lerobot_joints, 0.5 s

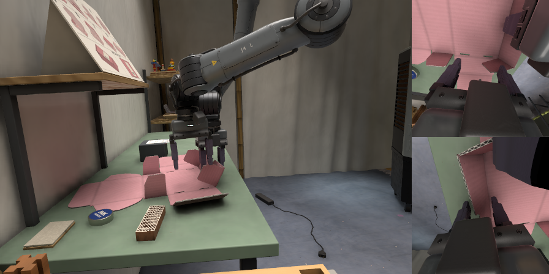R joints 6 7 -55 70 -23 -66 -21, 276 7 35, 0 1 -100, 99 12 1, 50. L joints 4 10 -30 79 -45 -74 -14, 346 103 84, -3 0 -100, -100 -4 3, 86. Torso joints 659. Base. Camera 396 766 268, -13 -98 -17, -99 14 -6
{"right_j1.pos": 6.2, "right_j2.pos": 6.7, "right_j3.pos": -54.8, "right_j4.pos": 70.3, "right_j5.pos": -23.1, "right_j6.pos": -65.9, "right_j7.pos": -21.1, "right_grip.pos": 53, "left_j1.pos": 3.6, "left_j2.pos": 10.0, "left_j3.pos": -29.6, "left_j4.pos": 78.8, "left_j5.pos": -45.4, "left_j6.pos": -73.9, "left_j7.pos": -14.0, "left_grip.pos": 91, "t1.pos": 658.8, "forward.pos": 0.0, "left.pos": 0.0, "turn_left.pos": 0.0}

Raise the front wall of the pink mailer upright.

{"right_j1.pos": 7.8, "right_j2.pos": 5.6, "right_j3.pos": -57.1, "right_j4.pos": 65.4, "right_j5.pos": -20.8, "right_j6.pos": -63.3, "right_j7.pos": -21.7, "right_grip.pos": 10, "left_j1.pos": 3.7, "left_j2.pos": 10.6, "left_j3.pos": -30.5, "left_j4.pos": 78.8, "left_j5.pos": -44.6, "left_j6.pos": -73.2, "left_j7.pos": -14.1, "left_grip.pos": 91, "t1.pos": 658.6, "forward.pos": 0.2, "left.pos": 0.0, "turn_left.pos": 0.0}
